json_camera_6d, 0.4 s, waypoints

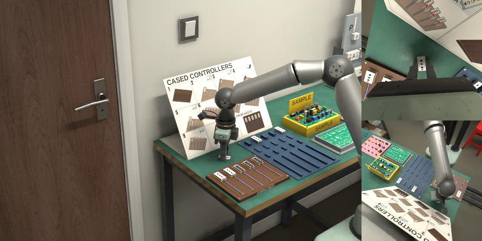R 157 126 1623, 2 89 45, 33 -43 84, 20. Camera 857, -2 -89 -45
{"arm": {"position": [0.157, 0.126, 1.623], "rotation": [-0.944, -0.135, 0.302, 0.330, -0.429, 0.841], "gripper": 0.020}}

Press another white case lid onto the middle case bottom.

{"arm": {"position": [0.164, 0.116, 1.600], "rotation": [-0.901, -0.181, 0.394, 0.433, -0.411, 0.802], "gripper": 0.014}}
